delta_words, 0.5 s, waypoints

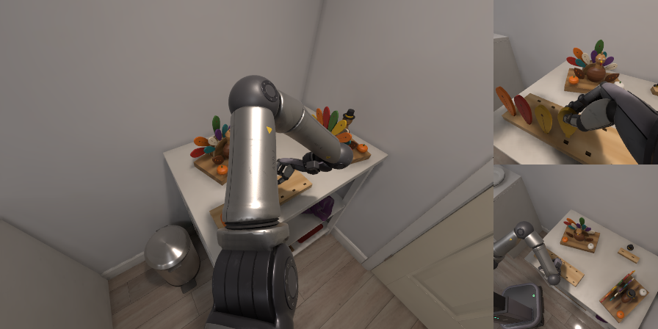R 83 467 388, -56 75 -36, -54 0 84, 1, tips 12 31 105, 20 43 106, 5 46 105, -8 34 50. Base. Head -78 45. Camera 1454, 0 71 71, 100 0 0

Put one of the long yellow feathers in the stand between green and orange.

R left 83 up 71 away 59 tipaway 4 ccw 5 tipright 5 close 1t503517493i498494496m500496498r500501497 B500500500
